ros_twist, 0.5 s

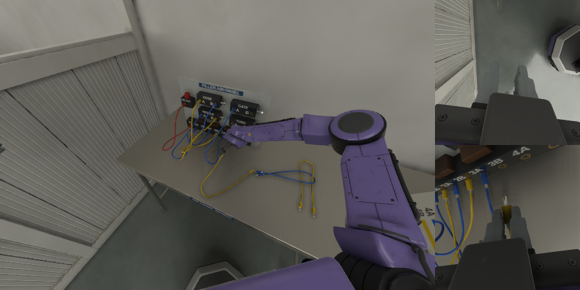R 666 -192 140, 62 -5 -78, -55 -73 -40, 13. L 535 566 382, 20 -19 -96, -71 -71 0, 25. Base. Head -11 46. Camera 129 -15 692, 68 -13 -72, -19 -98 0

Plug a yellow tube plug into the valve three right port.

right_twist: {linear: {x: 0.096, y: -0.018, z: -0.093}, angular: {x: 0.00, y: 0.00, z: 0.00}}
right_gripper: {position: 0.000}
left_twist: {linear: {x: 0.000, y: 0.000, z: 0.000}, angular: {x: 0.00, y: 0.00, z: 0.00}}
left_gripper: {position: 0.025}
cmd_vel: {linear: {x: 0.000, y: 0.000}, angular: {z: 0.000}}
head: {pan: 0.00, tilt: 0.00}
